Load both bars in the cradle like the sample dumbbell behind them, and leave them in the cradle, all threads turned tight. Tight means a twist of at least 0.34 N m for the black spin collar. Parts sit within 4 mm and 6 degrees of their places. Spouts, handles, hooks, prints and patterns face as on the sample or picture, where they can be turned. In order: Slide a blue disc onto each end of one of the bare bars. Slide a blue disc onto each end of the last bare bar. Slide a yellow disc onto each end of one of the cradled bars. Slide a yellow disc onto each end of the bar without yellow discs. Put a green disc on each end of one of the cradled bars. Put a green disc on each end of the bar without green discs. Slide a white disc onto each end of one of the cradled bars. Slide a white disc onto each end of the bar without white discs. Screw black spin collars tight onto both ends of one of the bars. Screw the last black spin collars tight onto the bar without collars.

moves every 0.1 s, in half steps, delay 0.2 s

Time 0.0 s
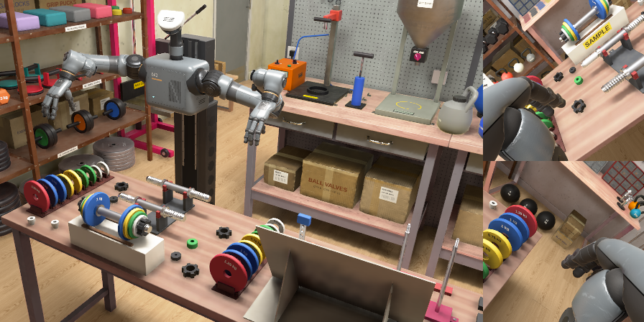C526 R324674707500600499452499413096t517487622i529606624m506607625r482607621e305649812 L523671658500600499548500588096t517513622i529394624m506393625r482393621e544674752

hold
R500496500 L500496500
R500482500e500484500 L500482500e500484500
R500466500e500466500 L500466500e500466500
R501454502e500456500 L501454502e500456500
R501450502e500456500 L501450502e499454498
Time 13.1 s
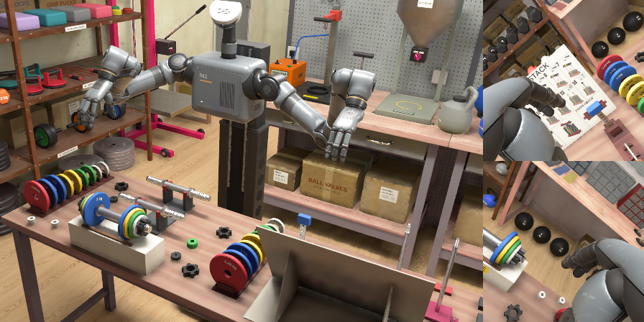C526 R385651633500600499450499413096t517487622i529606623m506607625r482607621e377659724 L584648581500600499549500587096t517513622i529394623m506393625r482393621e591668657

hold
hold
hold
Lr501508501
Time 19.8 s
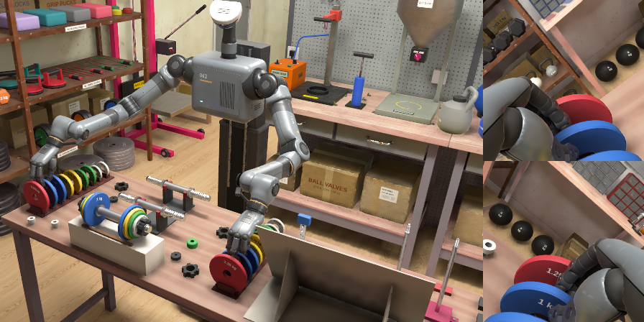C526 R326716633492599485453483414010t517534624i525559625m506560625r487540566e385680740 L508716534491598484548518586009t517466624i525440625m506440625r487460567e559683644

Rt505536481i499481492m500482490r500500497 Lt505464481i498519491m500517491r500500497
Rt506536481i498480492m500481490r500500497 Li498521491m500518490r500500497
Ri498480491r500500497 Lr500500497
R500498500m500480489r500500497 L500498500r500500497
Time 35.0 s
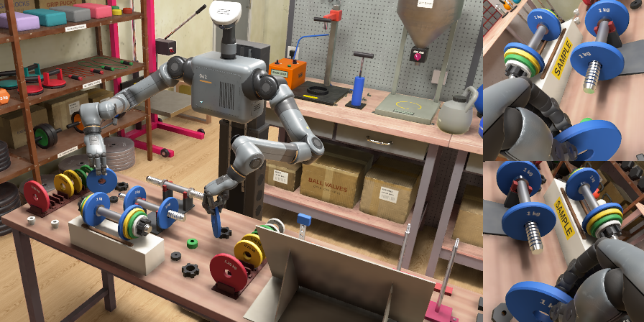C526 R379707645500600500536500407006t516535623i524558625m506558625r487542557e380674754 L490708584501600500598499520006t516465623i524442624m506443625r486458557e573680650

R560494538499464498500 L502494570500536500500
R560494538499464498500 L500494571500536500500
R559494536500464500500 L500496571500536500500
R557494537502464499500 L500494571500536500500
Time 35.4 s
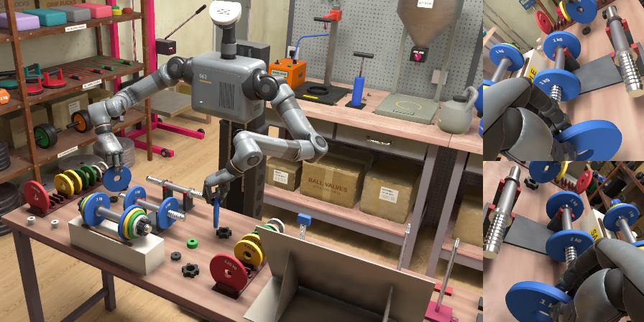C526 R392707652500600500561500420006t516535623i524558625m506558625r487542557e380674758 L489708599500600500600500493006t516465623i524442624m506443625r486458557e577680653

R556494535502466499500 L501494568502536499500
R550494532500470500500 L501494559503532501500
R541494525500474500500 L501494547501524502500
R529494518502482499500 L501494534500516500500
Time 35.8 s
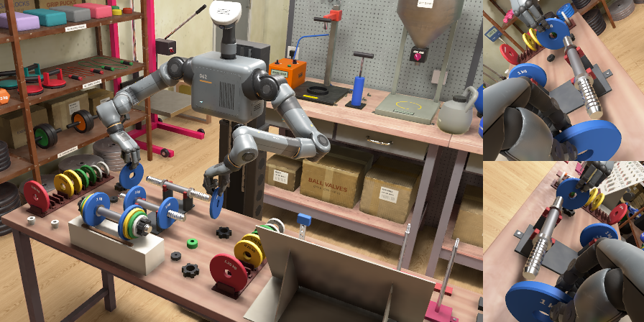C526 R404708660500600500579500439006t516535623i524558625m506558625r487542557e380674760 L489708614501600499594499466006t516465623i524442624m506443625r486458557e580680655

R517492511499490498500 L501496522500510500500
L500494512500506500500
R502494503500498500500 L500494504
hold
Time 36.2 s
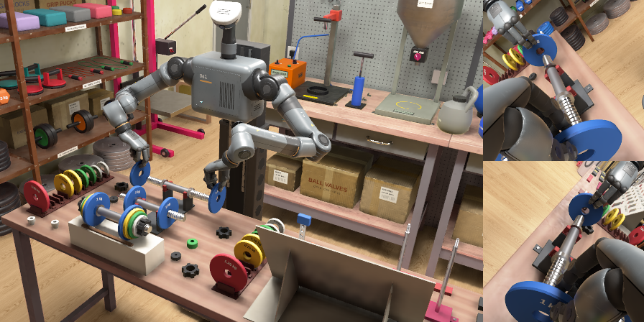C526 R411708664500600500587500451006t516535623i524558625m506558625r487542557e381674760 L489709621500600500588500453006t516465623i524442624m506443625r486458557e580680656

hold
hold
hold
L502492503
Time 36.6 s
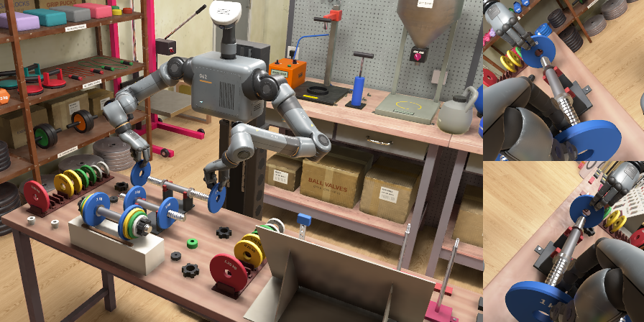C526 R411708664500600500588500452006t516535623i524558625m506558625r487542557e381674760 L489709622500600500588500452006t516465623i524442624m506443625r486458557e580680655

R502492503
hold
hold
hold
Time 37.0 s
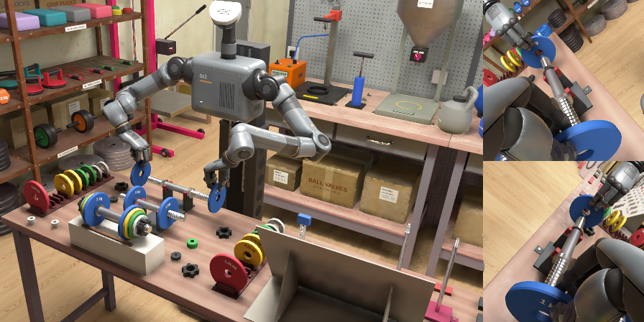C526 R411708664500600500588500452006t516535623i524558625m506558625r487542557e381674760 L489709622500600500588500452006t516465623i524442624m506443625r486458557e580679656

R507500501 L498500505
R512506498499500498500 L491506509501500502500
R519510496 L483508511501502502500
R524512494498500497500 L477508513
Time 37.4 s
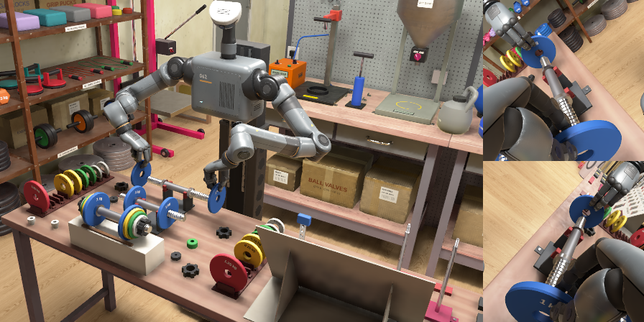C526 R412708664500600500588500452006t516535623i524558625m506558625r487542557e381674760 L489710622500600500588500452006t516465623i524442624m506443625r486458557e580680656

R526506490 L477502515
R525498488 L477496515
R528492489 L475492516
R533492486 L470492521
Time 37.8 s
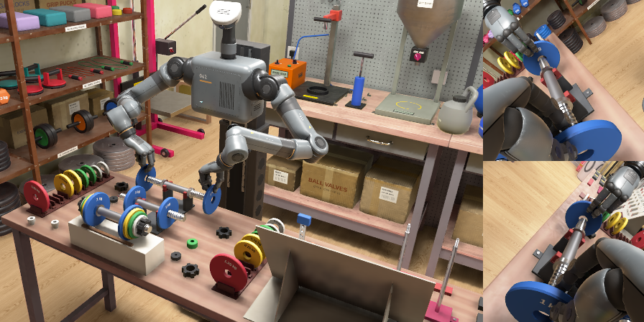C526 R416712661502600499588498452006t516535623i524558625m506558625r487542557e382677758 L484712625500600501587500451006t516465623i524442624m506443625r486458557e578681655

R541492479 L463492523
R548492475 L456492527
R548492475498500501500 L454492528
R546492479 L458492528
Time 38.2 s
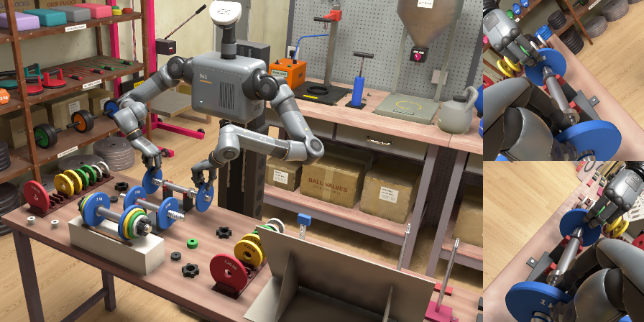C526 R424712657502600499588498452006t516535623i524558625m506558625r487542557e383679753 L476712629500600500587500451006t516465623i524442624m506443625r486458557e574683653

R535492485 L469492522
R522492490 L481492515t507463481i498520491
L491492509
R504494503
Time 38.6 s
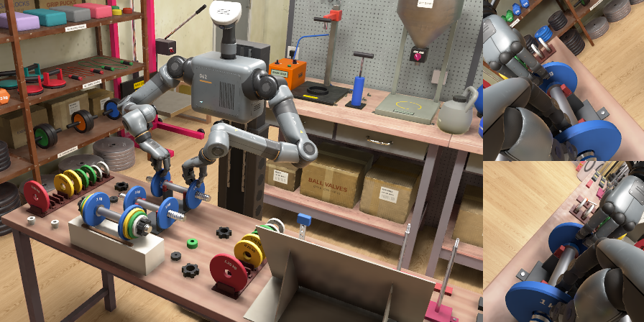C526 R432711653502600499588498452006t516535623i524558625m506558625r487542557e385681746 L468712633500600500587500451006t516465623i524442624m506443625r486458557e568685651

hold
hold
R501500502t505528488i499484493m500485492r500501500 L501498502t505471487i499516493m500515492
Rt502510497i500494498m500495498 L501500502t502490497i500505498m500505498
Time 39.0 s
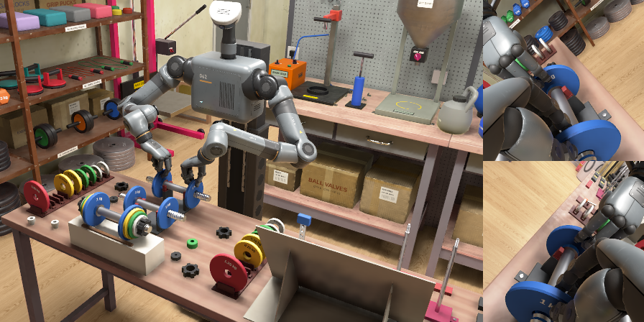C526 R433712652502600499588498452006t516535623i524558625m506558625r487542557e385681745 L467712634500600500587500452006t517465623i524442625m506443625r486458557e567685651

Rt500499500i500501500m500501500r500499500 Lt500501500i500499500m500499500
Rt500499500i500501500r500499500 Li500499500m500499500
Rt500499500i500502500m500502500 Lt500501500i500498500m500498500
Rt500499500i500502500m500502500 Lt500501500i500498500
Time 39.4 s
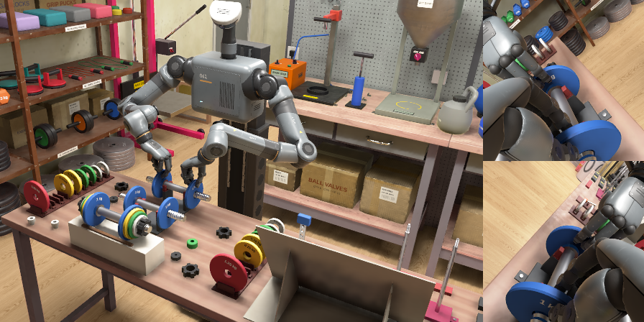C526 R433712652502600499588498452010t517533623i525559625m506559625r487542557e385681745 L467712634499600500587501451010t517467624i525441625m506441625r486458557e567685651

Rt500497500i500504500m500505500r500500502 Lt500504499i500496499m500495499r500501502
R500498500m500503500r500499505 L500498500t500503500i500497500r500501505
R500486500m500502499r500498506 L502486499t500502500m500497500r500502506
R498472501r500499506 L502472499r500501506
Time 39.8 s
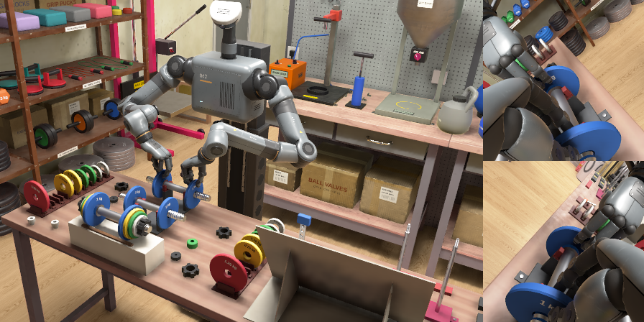C526 R433712652502600499588498452016t517531624i525563625m506563625r487542558e385681745 L467712634499600500587501451015t517470623i525438624m506438625r487458558e567685651

R494460501500502500500r500500505 L504460495500498500500t500499500r500501505
R485456502500506500500 L509456488501494502500
R465472499500516500500 L517472470501484502500r500500502
R446490498499526498500r500500501 L527492450501474502500
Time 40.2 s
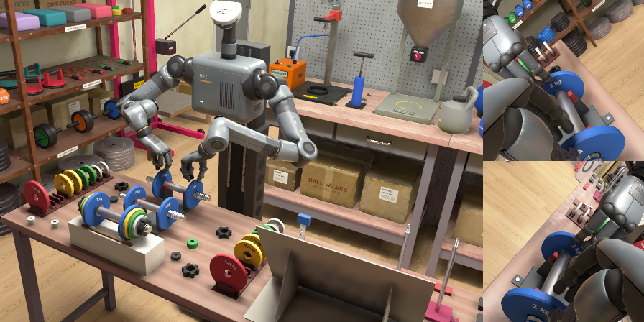C526 R432705652502600499587498451018t517530623i525564625m506564624r487540565e384680745 L468705633499600500588501453018t517470623i525436625m506436625r487460565e567684649

R428500499497532499500 L537500438499468503500
R421502498497534499500 L540502432499464503500
R417504498497536499500 L541504429498462501500
R418504497498538501500 L541504429498462501500e519502522
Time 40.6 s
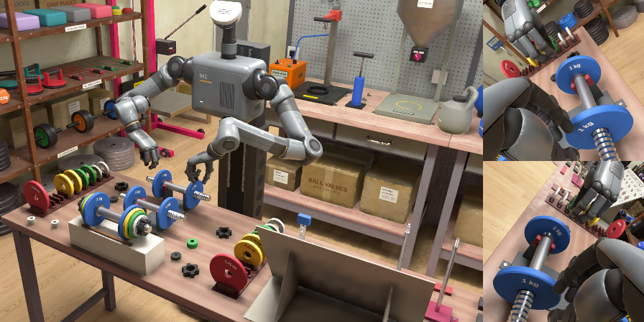C526 R419703652502600497576496435018t517530623i525564625m506564624r487540567e382678750 L474703622497600500596503471017t517470623i525436625m506436625r487460567e572683651

R418504497498538501500 L541502429499462503500
R418502497497538499500 L541504429499464503500
R417502498497538499500 L541504429498464501500
R418502497498536501500 L541502429498462501500
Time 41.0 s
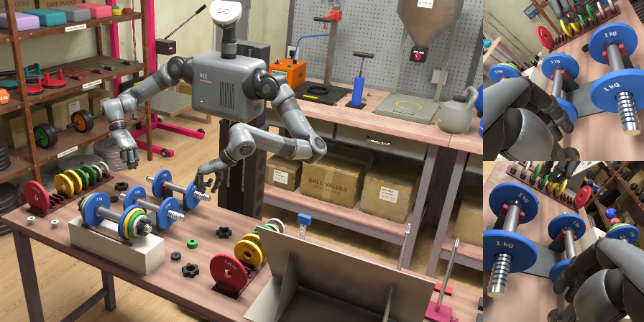C526 R402703651502600495554495416018t516530623i525564625m506564624r487540567e382676759 L483704606495600499600505499017t517470623i525436625m506436625r487460567e577683656

R418502497498536501500e507506512 L541502429499462503500
R418504497498538501500e508508510 L541504429499462503500
R418504497498538501500 L541504429499462503500
R418502497496538500500 L541502429497464502500
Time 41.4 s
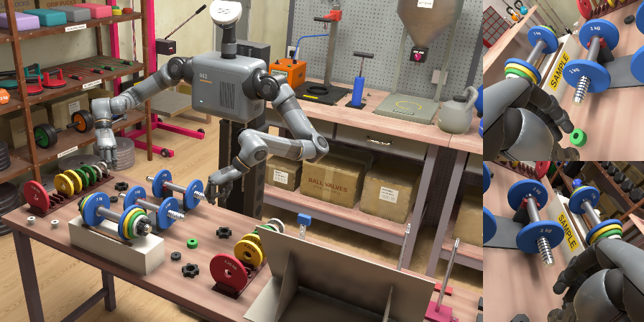C526 R383704650501600493529493405018t517530623i525564625m506564624r487540567e383676763 L492704591494600497596507527017t517470623i525436625m506436625r487460567e579682658

R420502496496536500500 L539502430497464502500
R421502498498536501500 L539502430499462503500
R420502496498538501500 L541502429499462503500
R418504497498538501500 L541504429498462501500
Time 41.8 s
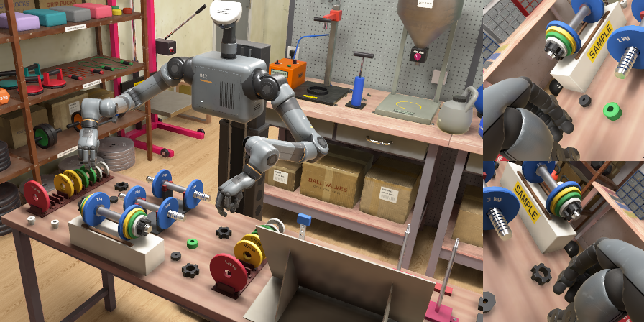C526 R365704650499600491501491400018t517530623i525564625m506564624r487540567e384677764 L501705575493600494584509553017t517470623i525436625m506436625r487460567e578683658

R421504498498536501500 L540506432498464501500
R424508499497536502500 L539510435498464501500
R434518505497536502500 L539520446498464501500
R449526510498532501500 L534526463498468501500
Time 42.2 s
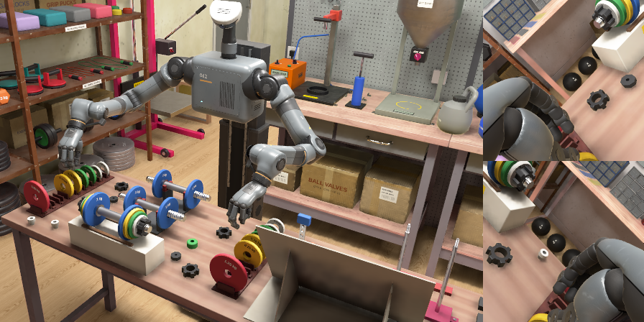C526 R348705649496599490473489404018t517530623i525564625m506564624r487540567e384678761 L510706560493599492566511574017t517470623i525436625m506436625r487460567e576683655

R467526511498522501500 L525526479498478501500
R482520508498514501500 L517520489498486501500
R493510504 L509510495
hold
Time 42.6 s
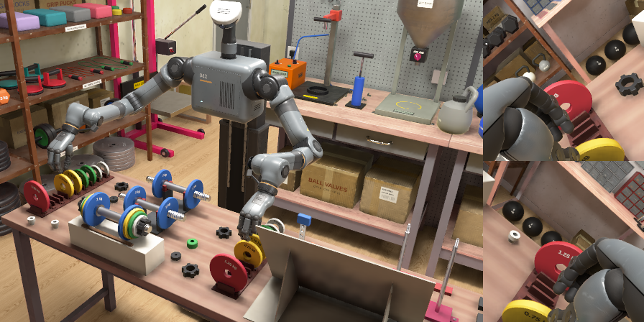C526 R337710651494599489454488412018t517530623i525564625m506564624r487540567e386681759 L517711552494599490549512586017t517470623i525436625m506436625r487460567e573685655

hold
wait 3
R497500499 L499500498
hold
R500500500 L497500499
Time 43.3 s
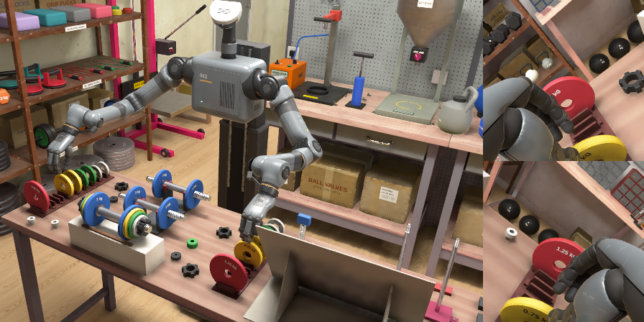C526 R337711651494599489453487413018t517530623i525564625m506564624r487540567e386681759 L518712552494599489548512587017t517470623i525436625m506436625r487460567e573686656

hold
hold
R500508500 L503508501
R499518503 L503518501500498500500
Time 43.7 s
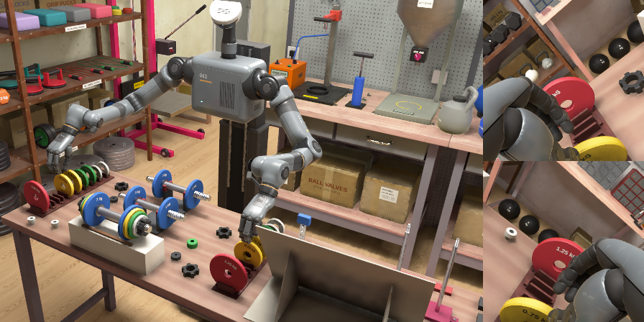C526 R337711651494599489453487413018t517530623i525564625m506564624r487540567e386681759 L517712552494599489548512587017t517470623i525436625m506436625r487460567e572686656

R501530502502502499500 L501528502
R500534500 L501534502
R500530500 L501530502
R501522502 L500522500
